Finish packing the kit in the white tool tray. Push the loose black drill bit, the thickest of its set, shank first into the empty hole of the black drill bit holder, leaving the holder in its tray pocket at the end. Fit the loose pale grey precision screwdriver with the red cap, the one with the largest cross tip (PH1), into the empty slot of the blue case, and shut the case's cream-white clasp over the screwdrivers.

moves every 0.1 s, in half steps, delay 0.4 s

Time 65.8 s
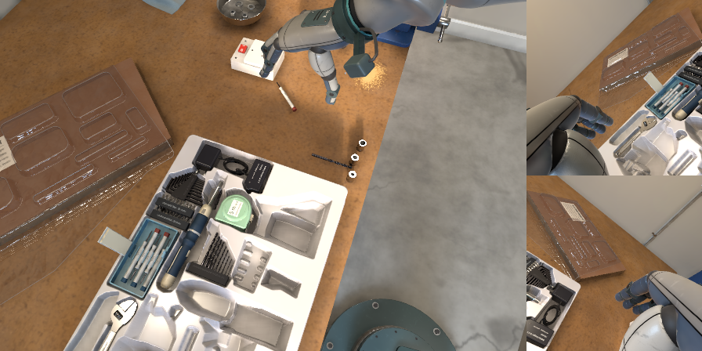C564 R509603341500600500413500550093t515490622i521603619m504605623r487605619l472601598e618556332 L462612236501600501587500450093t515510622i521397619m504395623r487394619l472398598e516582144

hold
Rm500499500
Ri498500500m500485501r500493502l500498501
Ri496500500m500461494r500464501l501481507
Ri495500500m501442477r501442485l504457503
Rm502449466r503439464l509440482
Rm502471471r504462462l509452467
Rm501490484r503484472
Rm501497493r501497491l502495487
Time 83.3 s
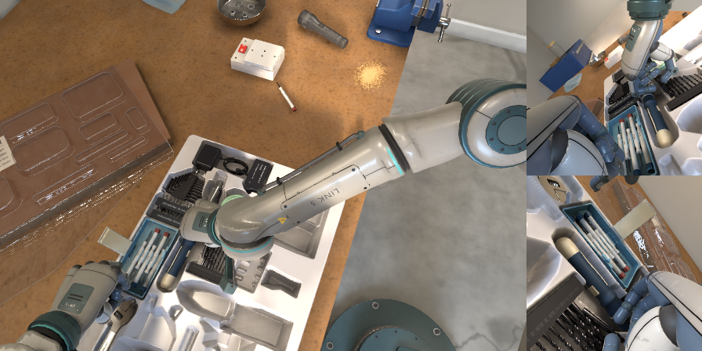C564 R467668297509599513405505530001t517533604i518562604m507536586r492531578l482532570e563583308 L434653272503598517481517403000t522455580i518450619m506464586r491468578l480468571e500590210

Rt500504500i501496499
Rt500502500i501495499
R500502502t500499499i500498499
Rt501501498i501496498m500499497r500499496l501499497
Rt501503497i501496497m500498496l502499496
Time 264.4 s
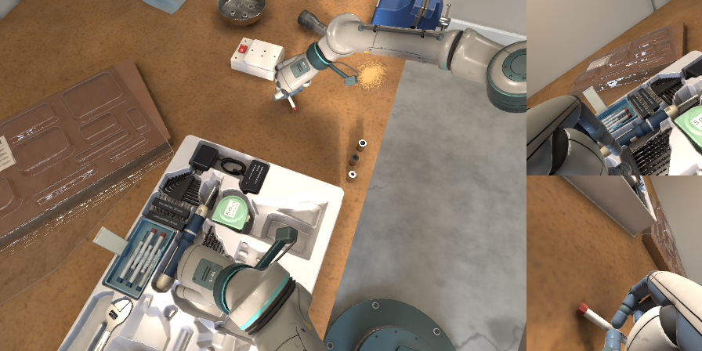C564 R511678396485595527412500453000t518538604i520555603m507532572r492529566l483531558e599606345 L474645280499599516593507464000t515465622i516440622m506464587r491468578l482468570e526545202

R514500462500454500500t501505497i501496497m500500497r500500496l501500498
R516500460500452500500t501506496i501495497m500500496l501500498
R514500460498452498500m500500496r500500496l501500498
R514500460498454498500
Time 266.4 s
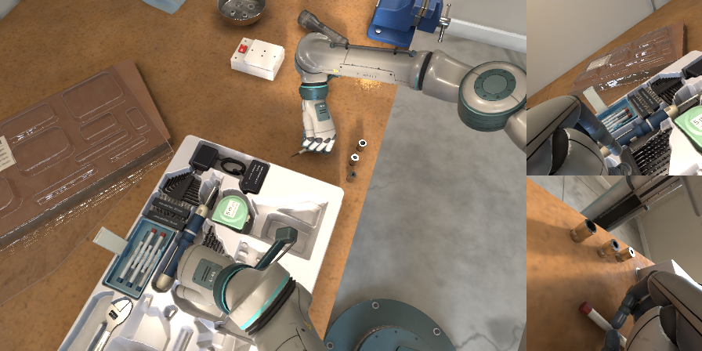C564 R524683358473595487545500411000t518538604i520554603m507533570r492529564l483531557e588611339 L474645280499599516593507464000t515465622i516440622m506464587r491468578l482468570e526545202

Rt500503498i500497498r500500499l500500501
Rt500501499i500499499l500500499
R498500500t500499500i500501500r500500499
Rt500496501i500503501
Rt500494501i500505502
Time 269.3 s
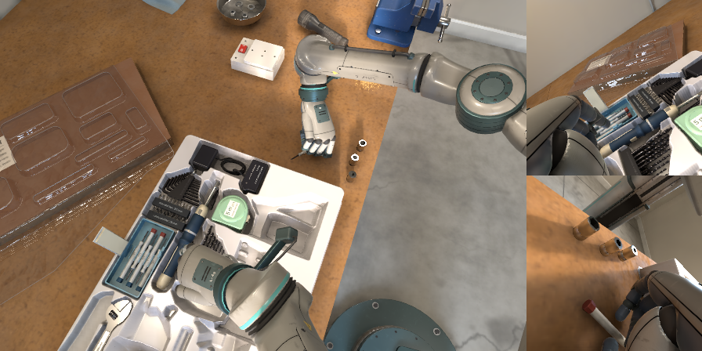C564 R524683358473595486545500411008t518529604i518567605m507536587r492531578l481532571e587612338 L474645280499599516593507464065t515510622i516397619m506464587r491468578l482468570e526545202

R539448533494544499500 L550496581496522499500t500490487i501512484e496512536
R544464539494550499500 L559494600496526499500t501489487i502509488e495516544
R544468539494550499500 L561496603496528497500t502488490i502510496e493522545
R543468535496548499500 L559496598498528498500t502489494i502510499e491528545
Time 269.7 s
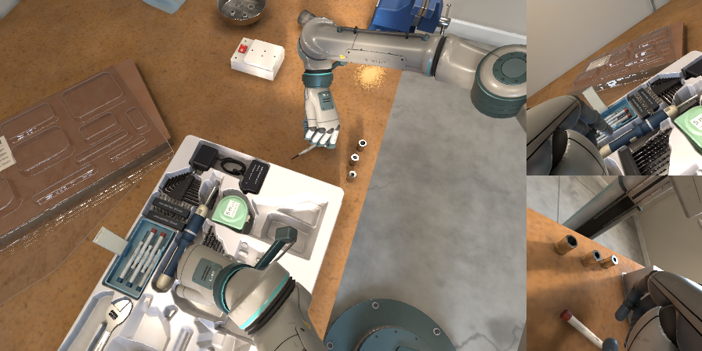C564 R525670359472595488541500409008t518529604i518567605m507536587r492531578l481532571e593604342 L474645280499599516593507463045t515497622i515410621m506464587r491468578l482468570e526546202

R541466535496548499500 L558498596498528498500t501489497i500505500e489534547
R543464537494550499500 L559504598498528498500t500496499i500504500e488540553
R544466539494550499500 L561512601498528498500t500498499e489546559
R542468539496550499500 L561516601498528500500e492554562
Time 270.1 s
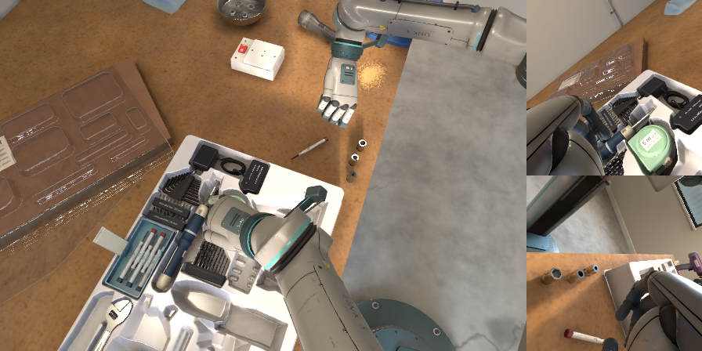C564 R534660367470595495506497400008t518529604i518567605m507536587r492531578l481532571e612599348 L486644300503599513584505446023t516483607i517425605m506464587r491468578l482468570e525549211

R541466537496550499500 L559520598500528500500t500499500e496562562
R543464537496548499500 L558528596500526500500t500499499i501504498m500500499r500501499l501500499e502570565
R543466537496548499500 L554540592500526500500t500498500i500501500m499500500r500501500l501500500
R543468537496550499500 L545564576500522500500m500500501
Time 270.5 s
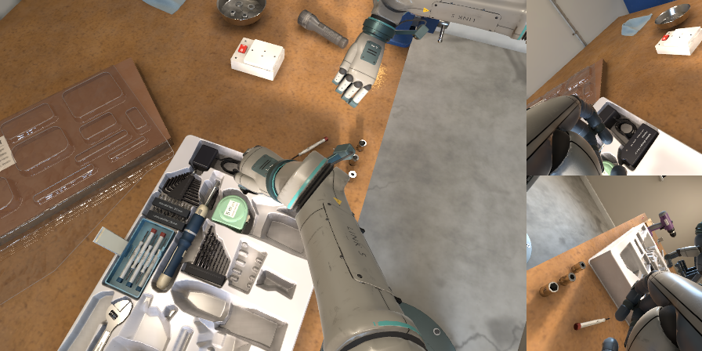C564 R543653376471596504469494405008t518529604i518567605m507536587r492531578l481532571e629596349 L499645322507599510571502429011t517474604i517432605m506464587r491468578l482468570e522558223

R539470535496546499500 L535588560500516500500m500500501l500500501
R523480520498528500500 L527600547500512500500i500499500
L522598538502510500500
L511562522502506500500
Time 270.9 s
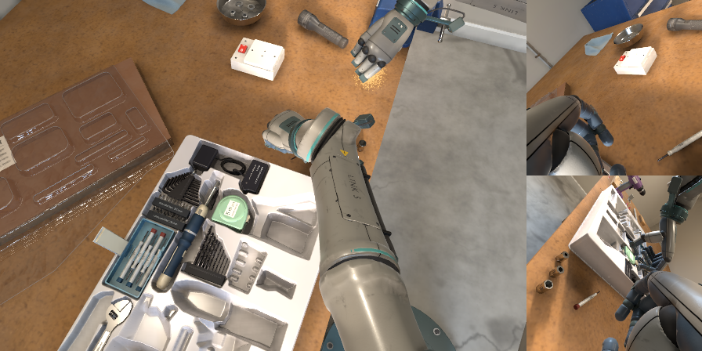C564 R553645384474596512436492424008t518529604i518567605m507536587r492531578l481532571e644597347 L511651343508599506555501416009t517473603i518434604m506464586r491469578l482468570e523574237

L501522506
L498502500
hold
L498502500500498500500
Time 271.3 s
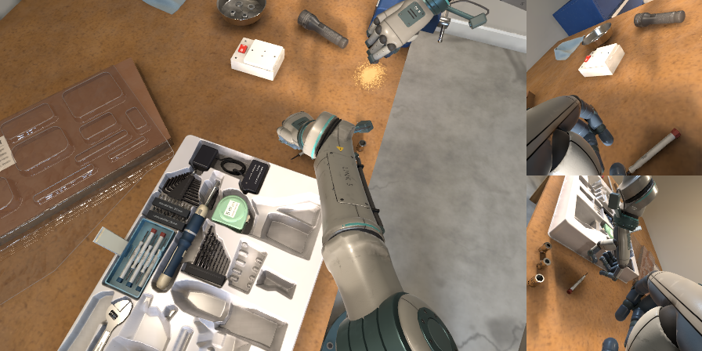C564 R558641389478596516420491440008t518529604i518567605m507536587r492531578l481532571e651599344 L518671354510599504546499411008t517472604i518433605m506464587r491469579l482468570e528593249

R500500502 L494518499502492498500
L490532498503486496500e500520502
L492536499503488496500e496530499
L494534499503492496500e496530499
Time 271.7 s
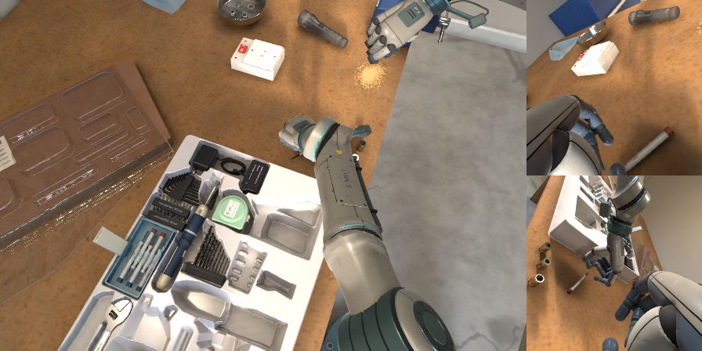C564 R558641389478596516420491440008t518529604i518567605m507536587r492531578l481532571e651599345 L519674355510599505545500411008t517472604i518433605m506464587r491469579l482468570e529595250

L496528499e502520502
L498522500500498500500e503516505
L500512500e500512502
Le498506500
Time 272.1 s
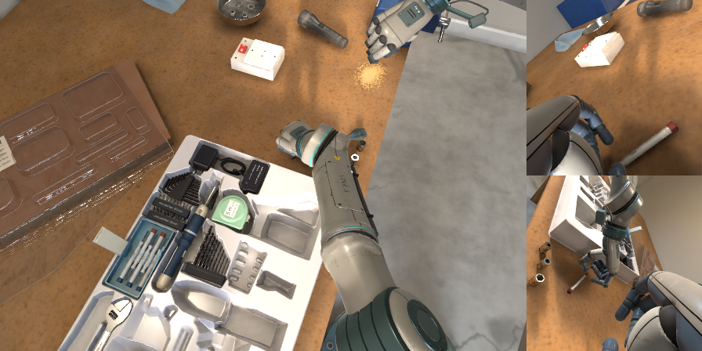C564 R558641389478596516420491440008t518529604i518567605m507536587r492531578l481532571e651599345 L517680355511599507552500414008t517472604i518433605m506464587r491469579l482468570e528599250

hold
hold
Lt500495500i500504500
hold
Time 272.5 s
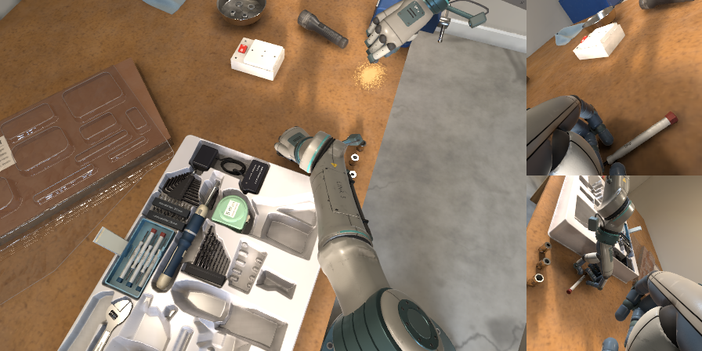C564 R558640389478596516420491440008t518529604i518567605m507536587r492531578l481532571e651599345 L517684355512599508553500415008t517472604i518433605m506464587r491469579l482468570e529603250

Li500504500
L500504500i501505499
Lt500499500
L502502500t500498500i500505499
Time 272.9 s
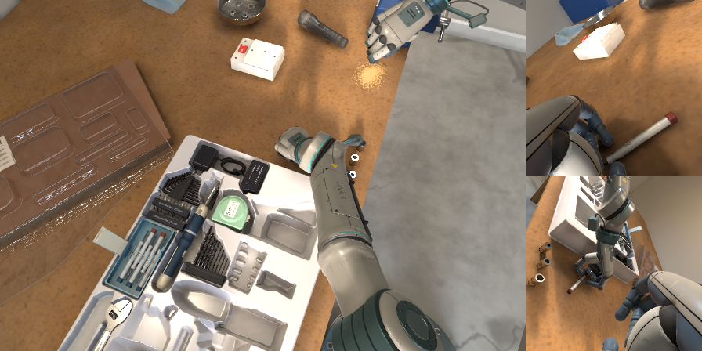C564 R558641389478596516420491440008t518529604i518567605m507536587r492531578l481532571e651599345 L517684355512599508553500415005t517469604i518435605m506464587r491469579l482468570e528603250

Lt500498500i500504499
Lt501497501i501504499
Lt501497501i501504499
Lt500496501i500504499
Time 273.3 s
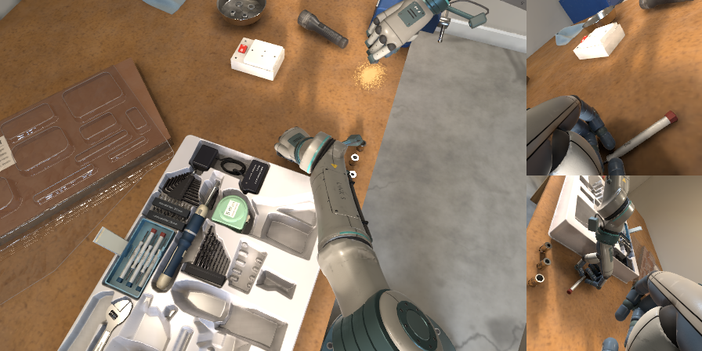C564 R558640389478596516420491440008t518529604i518567605m507536587r492531578l481532571e651599345 L517685354512599508553500415000t517466603i519440604m506464587r491469579l482468570e528603250

Lt500500499i500501500r500500499
Lt500498498i500502499m500501497r500500497l501500498
Li501502498m500502496r500501496l501501496
Lt501496498i501504498m500502496r500501496l502501496
Lm500502496r500501496l501501496
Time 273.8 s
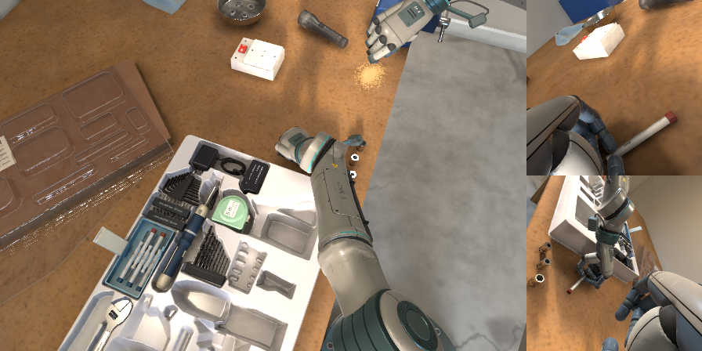C564 R558640389478596516420492440008t518529604i518567605m507536587r492531578l481532571e651599345 L517684354512599508553500415000t518463604i519445603m506464587r491469579l482468570e528603250

Lt500497499m500502496r500501496l501500497
Lm500501496r500501496l501500497
Lm500501497r500501496
L500494500
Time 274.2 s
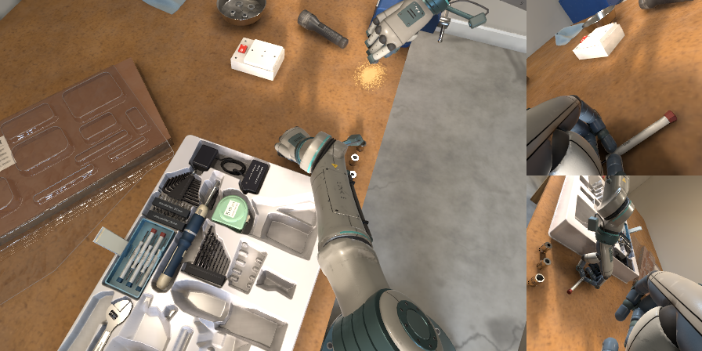C564 R558641389478596516420491440008t518529604i518567605m507536587r492531578l481532571e651599345 L517685354512599508553500415000t518462603i520445603m506465584r492470575l482469567e528603250

L500486500m500500497r500500497l500500499
L498478500t500496498i500504498r500500497
L498466500
L500438500t501494497i501505497m500500497r500500496l501500498
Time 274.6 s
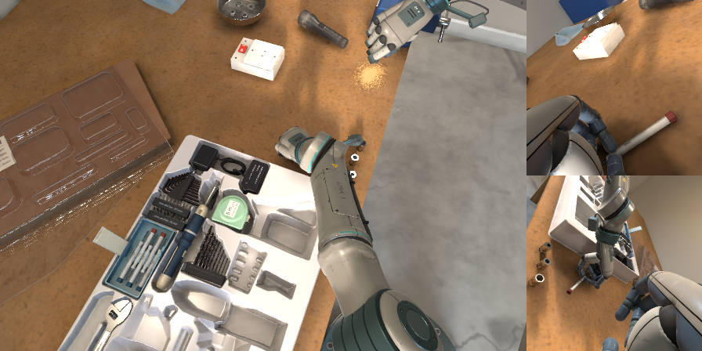C564 R558641389478596516420491440008t518529604i518567605m507536587r492531578l481532571e651599345 L517684355512599508553500415000t518462604i520446603m506467579r492471571l483469563e528603250

L498412498m500501496l501500497
L491404491500498500500t501493496i501505497m500501496r500500496e482442475
L481410479500494498500m500500496r500500496l501500498e475446468
L462424462503490496500
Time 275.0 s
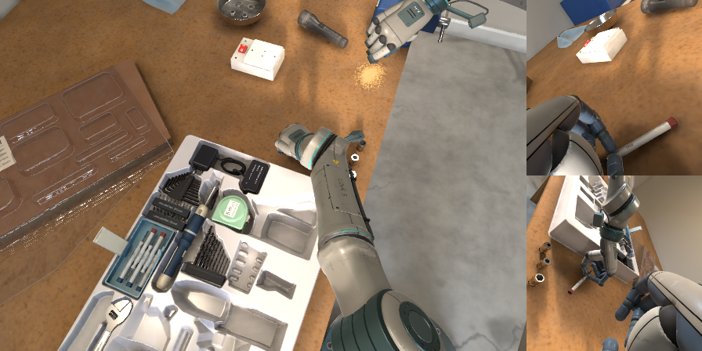C564 R558641389478596516420491440008t518529604i518567605m507536587r492531578l481532571e651599345 L517680355512599508553500415000t518462604i520446603m507467576r492471569l483469561e528599249

R498500500 L446440445505488497500
L437450437505488497500
L433452435505486497500
L432460433505484497500e466464434
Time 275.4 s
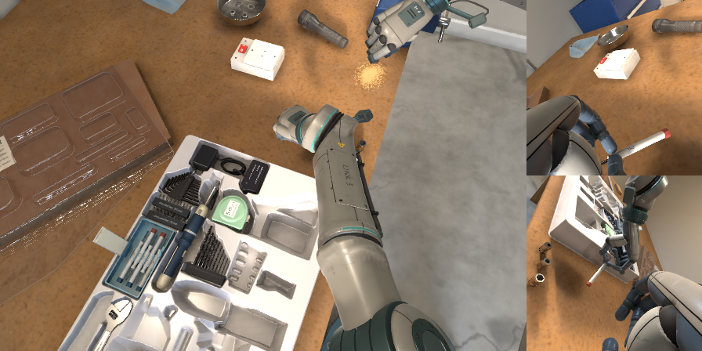C564 R558641389478596516420491440008t518529604i518567605m507536587r492531578l481532571e651599345 L515660352512599509555501417000t518462605i520446603m507468572r492471566l483469558e524587244

L433468435505486497500
L425480438505486497500
L421492439505484497500
L421502439505484497500e474502447
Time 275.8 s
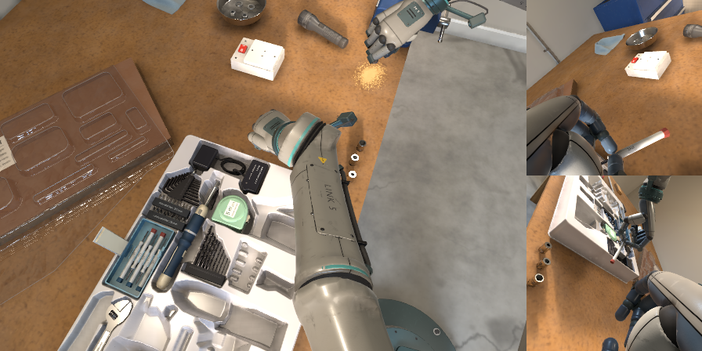C564 R558641389478596516420491440008t518529604i518567605m507536587r492531578l481532571e651599345 L502647339513598514563503423000t518462605i520446603m507467570r492471564l483469557e517574231

L418504441504486499500e474508447
L418506441506486499500e479506452
L419506439506484499500e481508452
L420506441506484499500
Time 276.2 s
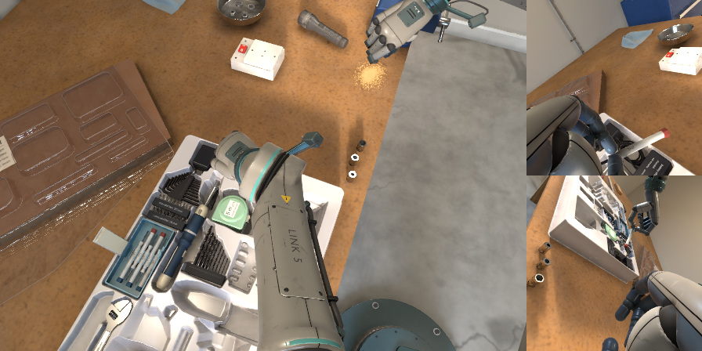C564 R558641389478596516420491440008t518529604i518567605m507536587r492531578l481532571e651599345 L486643325513597520572505431000t518462605i520446603m507467570r492471564l483469557e511569218

L418506441506486499500
L418506441506486499500
L418508441506484499500t501492494i501504498e482522461
L419510447506486499500
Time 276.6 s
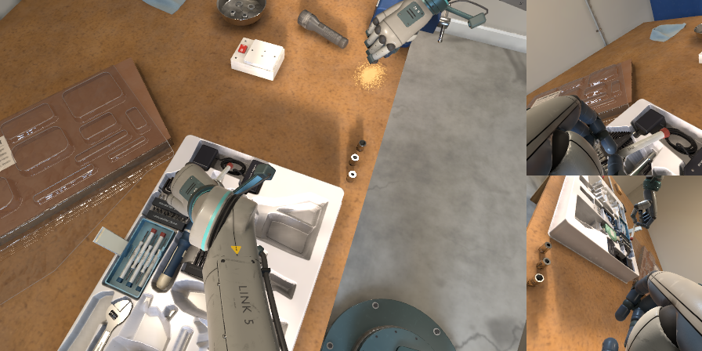C564 R558641389478596516420491440008t518529604i518567605m507536587r492531578l481532571e651599345 L468644312512596526579507440000t518462605i520446603m507467570r492471564l483469557e506571206

L417516448506486499500
L414522454506486499500
L417526461506488499500
L428524468504490501500t500494496
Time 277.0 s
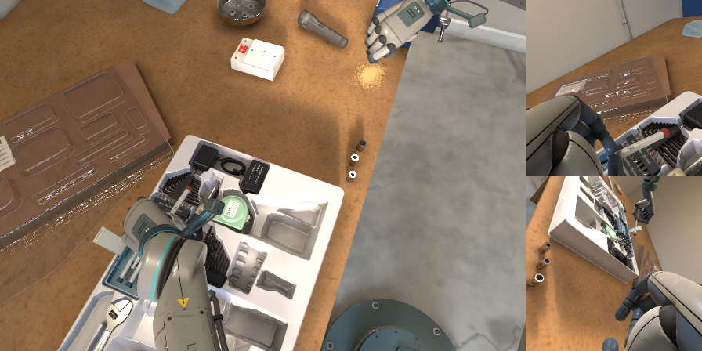C564 R558641389478596516420491440008t518529604i518567605m507536587r492531578l481532571e651599345 L450645299509594532586509450000t518462605i520446603m507467570r492471564l483469557e502574197

L447518477502492500500i500504498
L472510487i500505497
Lt500495497i500504498m500500501l500500501
L500498500502498502500t501495497m500500502l501500502
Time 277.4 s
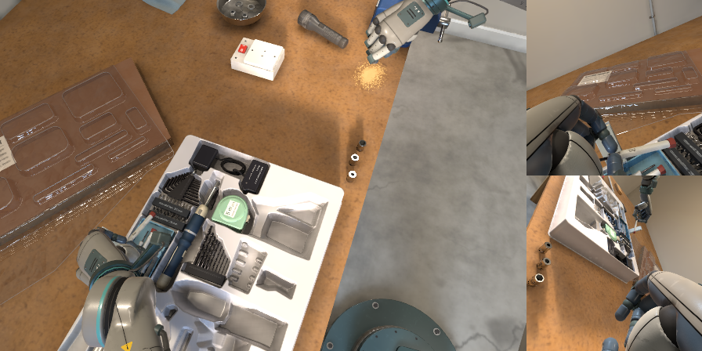C564 R558641389478596516420491440008t518529604i518567605m507536587r492531578l481532571e651599345 L432650289507593537591509459000t518461604i520445604m507467570r492471564l483469557e499582194

Lr499499499
Lr499499500
hold
L502508500
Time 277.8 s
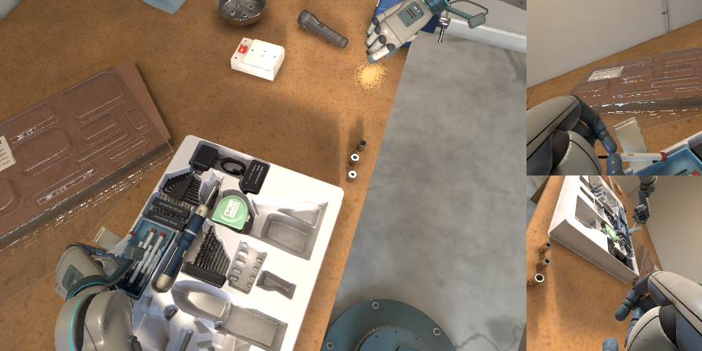C564 R558641389478596516420492440008t518529604i518567605m507536587r492531578l481532571e651599345 L424653285506592538592510462000t517461603i519445604m507467570r492471564l483469557e498587194

L504514501500502500500
L506518501e496514497
L504518503
L504516503
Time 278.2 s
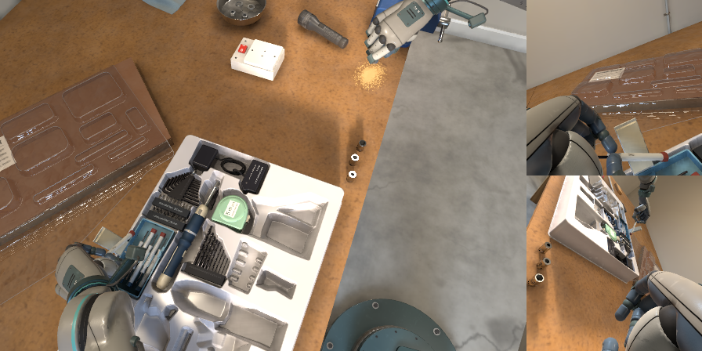C564 R558641389478596516420491440008t518529604i518567605m507536587r492531578l481532571e651599345 L424652285505592538592511463000t517461603i519445604m507467572r492471566l483469558e498586194

L502510502t501496498i501505497m500500501l500500501
L502506500
hold
hold
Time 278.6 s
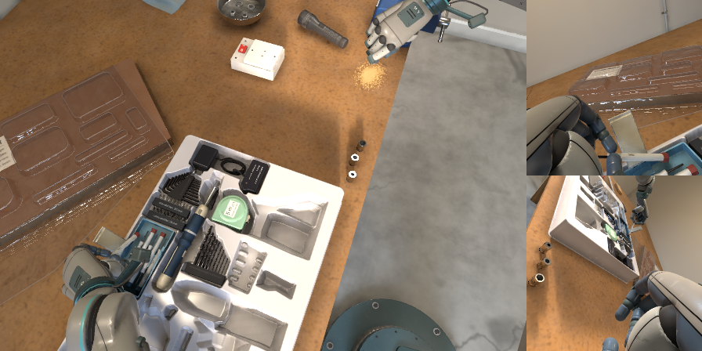C564 R558641389478596516420492440008t518529604i518567605m507536587r492531578l481532571e651599345 L425656286505592538592511462000t517461603i519445604m507467572r492470566l483469558e498588194

L498500500
hold
hold
L502504500
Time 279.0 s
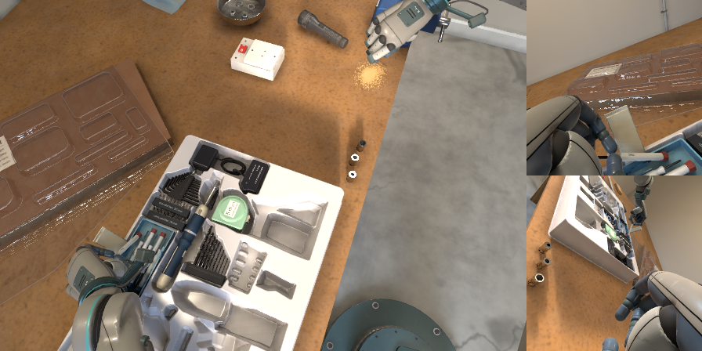C564 R558641389478596516420491440008t518529604i518567605m507536587r492531578l481532571e651599345 L426658286505592538592511462000t517461604i519445604m507467572r492470566l482469558e498588194

L502508500
L500512502
L499516504
L499518504
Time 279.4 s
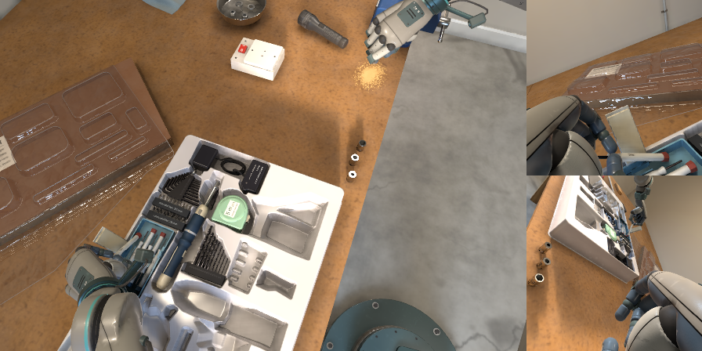C564 R558641389478596516420491440008t518529604i518567605m507536587r492531578l481532571e651599345 L426658286505592538592511462000t517461604i519445604m507467573r492470566l482469558e498589194

L499518504t500497498i501504497l501500501
L499518504i501503497m500500502r500500501l501500503
L498518502m500499504r500500502l501500504
L498516502r500500502
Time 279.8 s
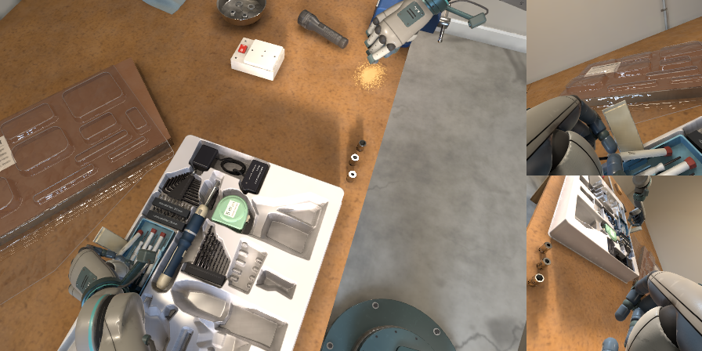C564 R558641389478596516420492440008t518529604i518567605m507536587r492531578l481532571e651599345 L426660286505592538592511462000t518462604i519445604m507467573r492470566l482469558e497590195

L499516504m500499503r500500501l501499503
hold
hold
L500500500
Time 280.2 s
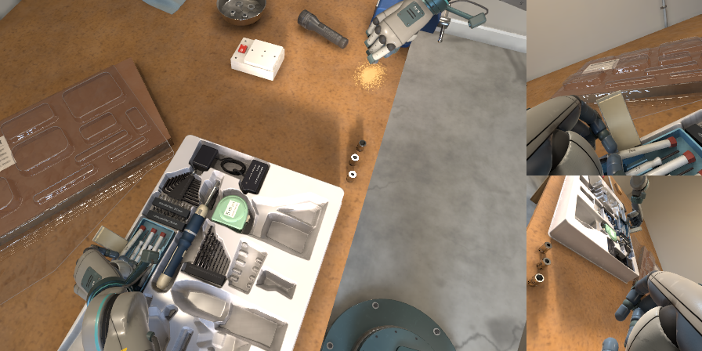C564 R558641389478596516420492440008t518529604i518567605m507536587r492531578l481532571e651599345 L425664287505592538592511462000t517462604i520445603m507467574r492470567l482470560e497592197

hold
hold
hold
hold
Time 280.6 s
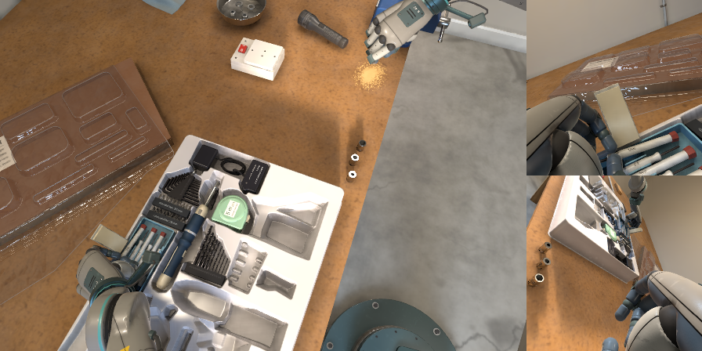C564 R558641389478596516420492440008t518529604i518567605m507536587r492531578l481532571e651599345 L425666287505592538592511462000t517462604i520445603m507466577r492470570l483469562e497593198

L498500500
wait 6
L500502500
L500506500
L500508502
L500508502
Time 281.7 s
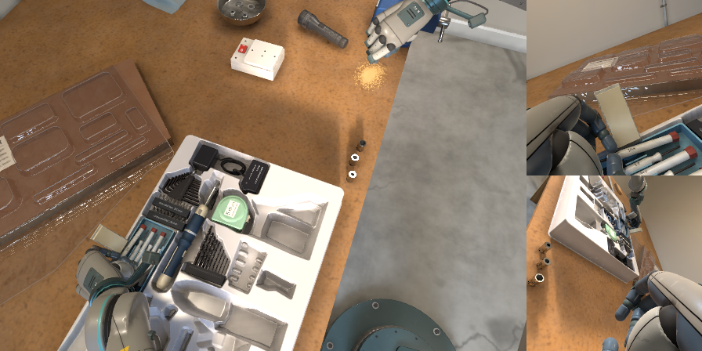C564 R558641389478596516420491440008t518529604i518567605m507536587r492531578l481532571e651599345 L425666287505592538592511462000t517462604i520445603m507466577r492470570l483469562e497593198

L500500500
Lt501496498i500503499
Lm500500499l501500500
Lr500500498
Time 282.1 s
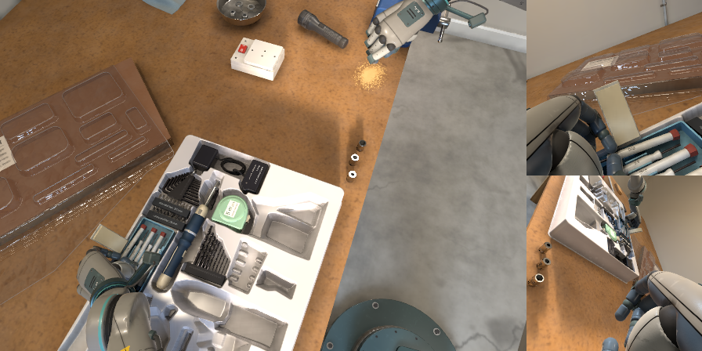C564 R558641389478596516420492440008t518529604i518567605m507536587r492531578l481532571e651599345 L425667287505592538592511462000t517462604i520446603m507466577r492470570l483469562e497593198

hold
hold
L500500502
L501504504
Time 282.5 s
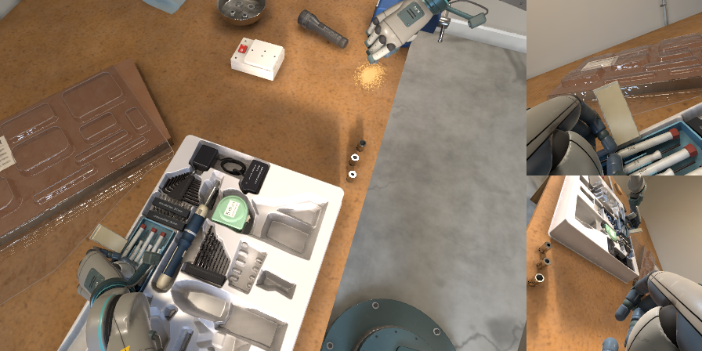C564 R558641389478596516420491440008t518529604i518567605m507536587r492531578l481532571e651599345 L425667287505592538592511462000t517462604i519445603m507466577r492470569l483469562e497593198

L501506504m500500501r499500500l501500501
L501508504t501496497r499500499
L501510504t501495497m500501500l501500500
L503508505t501494496i501504498m500501498r500500497l501500499
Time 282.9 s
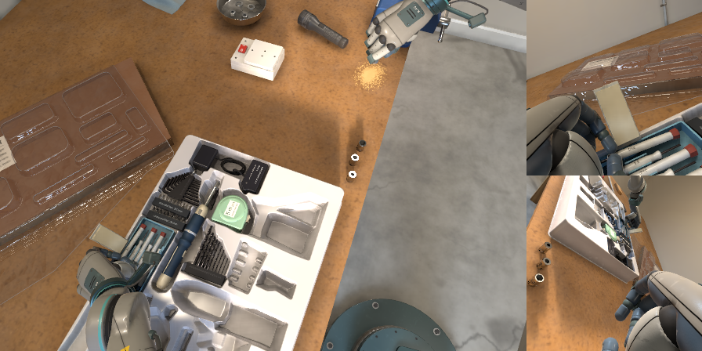C564 R558641389478596516420491440008t518529604i518567605m507536587r492531578l481532571e651599345 L425667287505592538592511462000t517462604i519446603m507466576r492470569l483469562e497593198

Lm500501496r500501496l501500498
Lt501493495l501500498
Li501505498m500500496r500500496l501500498
Lm500500497r500500496l501499498
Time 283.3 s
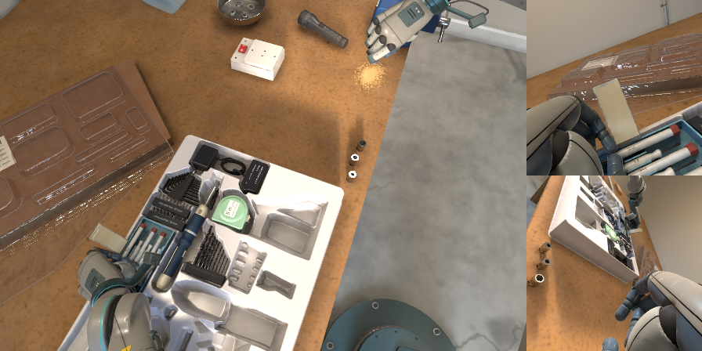C564 R558640389478596516420492440008t518529604i518567605m507536587r492531578l481532571e651599345 L425668287505592539592511462000t518462604i520446603m507467577r492470569l483469561e497594199

hold
hold
hold
L501502504t500495496i500504498m500500499
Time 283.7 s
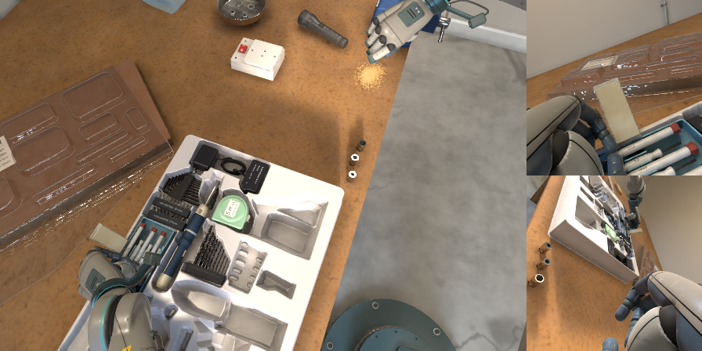C564 R558640389478596516420492440008t518529604i518567605m507536587r492531578l481532571e651599345 L425668287505592539592511462000t518462604i520446603m507467572r492471566l483470558e497594199

L500500502t500498499i500501499m500500499r500500499l501500500
Lt500501500i500499500m500500501r500500501l500500501
Lt500504501i500497501m500500501r500500501l500500501
Lt500506500i500495501r499500500l500500501
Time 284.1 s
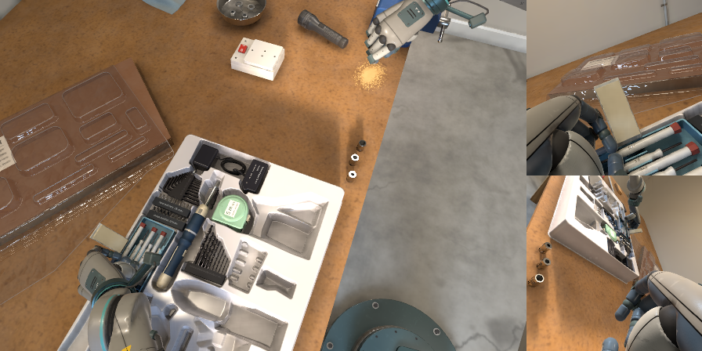C564 R558640389478596516420492440008t518529604i518567605m507536587r492531578l481532571e651599345 L425668287505592539592511462000t519462604i520446603m507468571r492471564l483469557e497594199

Lt500507501i499491502m500499507r500500503l500501504
Li498491502m500498509l500500504
Lt499504500i498491502m500498509r499499509l500499507
Lt499500500i498493503m499497508l500499505
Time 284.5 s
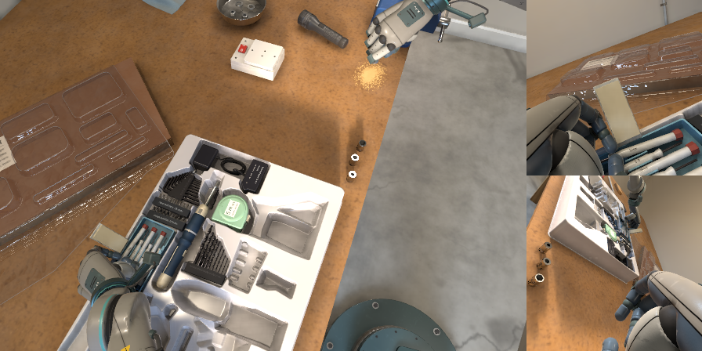C564 R558641389478596516420492440008t518529604i518567605m507536587r492531578l481532571e651599345 L425668287505592538592511462000t518464604i520445603m507468571r492471565l482469557e497594199

L502500500t499497499i498494503m499498507r499499506l501500506
L511482498495498505500t500496499r500499503l500500505
L517466495492496513500i499498502r500499503l500499502
L523464494491496517500t500499500r500499502l500499502e522424516
